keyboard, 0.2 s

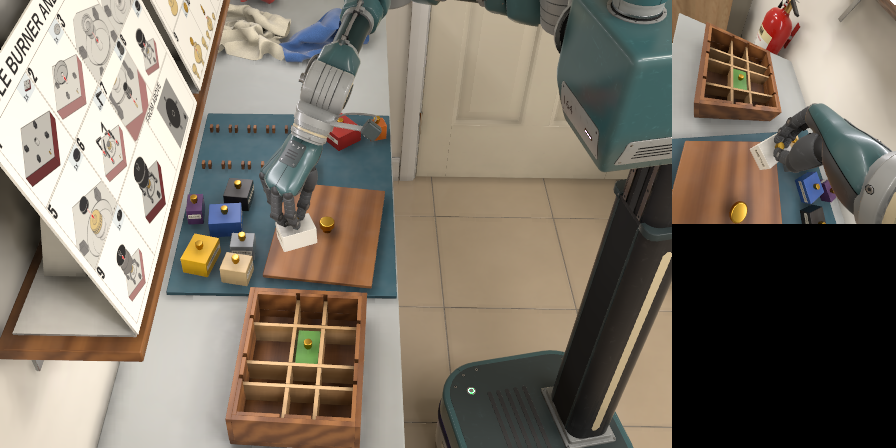R -69 907 946, -2 100 -2, -60 -2 -80, 5, tips 15 35 124, 24 55 125, 6 56 126, -9 40 60, -20 37 56. Base. Camera 1043, 0 70 72, 100 0 0

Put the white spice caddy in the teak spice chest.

> a9 r2 s41 e8 x5
